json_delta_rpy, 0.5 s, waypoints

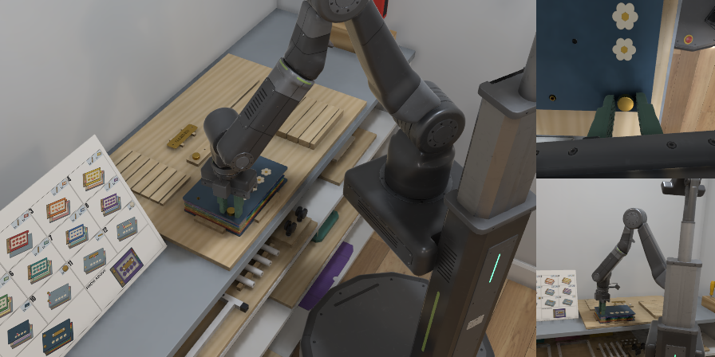R 181 416 872, 0 0 -100, -80 -60 0, 26. Base. Camera -764 841 1961, 63 -35 -69, -49 -87 -1

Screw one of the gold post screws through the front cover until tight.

{"arm": {"position": {"x": 0.2, "y": -0.6, "z": 0.1}, "rotation": {"roll": 0.2, "pitch": -0.1, "yaw": 63.0}}, "base": {"forward": -0.1, "left": 0.1, "turn_left": 0.0}}
